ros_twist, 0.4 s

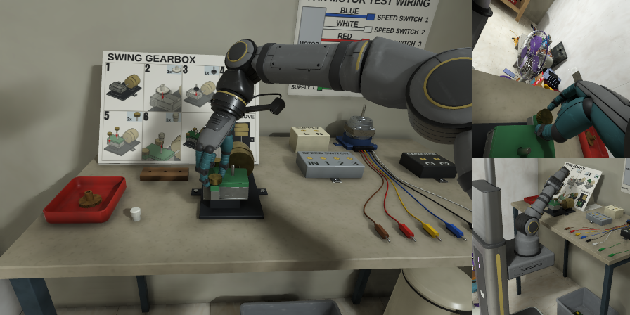R 393 321 939, 0 0 -100, -78 63 0, 17, tips 12 19 104, 12 60 105, 5 36 61. Base. Camera -33 319 1179, 90 -8 -42, -7 -100 4

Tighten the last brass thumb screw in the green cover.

twist: {linear: {x: 0.000, y: 0.000, z: 0.000}, angular: {x: 0.00, y: 0.00, z: 0.00}}
gripper: {position: 0.011}
thumb: {thumb_x: 0.000, thumb_y: 0.012, thumb_z: 0.000}
index: {index_x: 0.000, index_y: -0.009, index_z: 0.000}
middle: {middle_x: 0.001, middle_y: 0.000, middle_z: 0.003}
cmd_vel: {linear: {x: 0.000, y: 0.000}, angular: {z: 0.000}}
